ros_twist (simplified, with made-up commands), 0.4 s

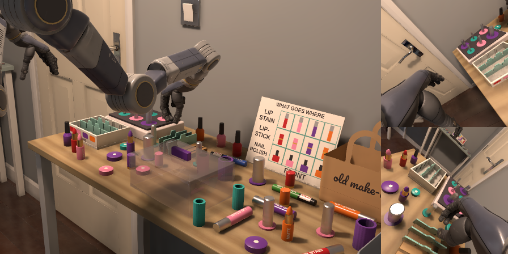R 582 -50 96, 1 1 -100, 2 100 1, 12, tips 15 33 124, 24 60 126, 7 60 125, -10 40 66, -22 39 60. L 382 378 192, 0 0 -100, -100 0 0, 96, tips 15 12 123, 21 -106 124, 4 -106 125, -13 -107 122, -28 -104 102. Base. Camera -341 -1016 539, 68 65 -33, 70 -72 2

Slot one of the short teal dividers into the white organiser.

right_twist: {linear: {x: 0.002, y: 0.000, z: -0.082}, angular: {x: 0.00, y: 0.00, z: 0.00}}
right_gripper: {position: 0.004}
right_thumb: {thumb_x: 0.000, thumb_y: 0.010, thumb_z: 0.000}
right_index: {index_x: 0.000, index_y: -0.013, index_z: 0.000}
right_middle: {middle_x: 0.000, middle_y: -0.011, middle_z: 0.000}
right_ring: {ring_x: 0.000, ring_y: 0.000, ring_z: 0.000}
right_little: {little_x: 0.000, little_y: 0.000, little_z: 0.000}
left_twist: {linear: {x: 0.000, y: 0.000, z: 0.000}, angular: {x: 0.00, y: 0.00, z: 0.00}}
left_gripper: {position: 0.096}
left_thumb: {thumb_x: 0.000, thumb_y: 0.000, thumb_z: 0.000}
left_index: {index_x: 0.000, index_y: 0.000, index_z: 0.000}
left_middle: {middle_x: 0.000, middle_y: 0.000, middle_z: 0.000}
left_ring: {ring_x: 0.000, ring_y: 0.000, ring_z: 0.000}
left_little: {little_x: 0.000, little_y: 0.000, little_z: 0.000}
cmd_vel: {linear: {x: 0.000, y: 0.000}, angular: {z: 0.000}}
